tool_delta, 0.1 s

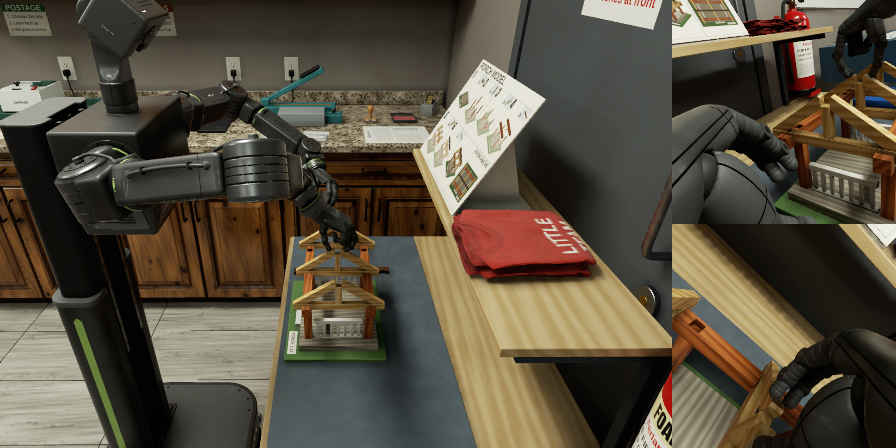R 5 580 908, 1 100 0, 100 -1 1, 28, tips 12 19 104, 20 59 105, 5 60 104, -9 34 55, -18 33 50. L -41 608 1173, -14 76 -64, -78 31 54, 34, tips 12 -16 105, 20 -63 106, 5 -62 105, -8 -34 56, -18 -33 50. Base. Camera 812, 0 50 87, 100 0 0

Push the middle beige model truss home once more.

R499499502501500500499t500500500m500499500r500500500l500500500 L500500500500500500499t500500499i500500500m500500500r500500499l500500500 B500500500
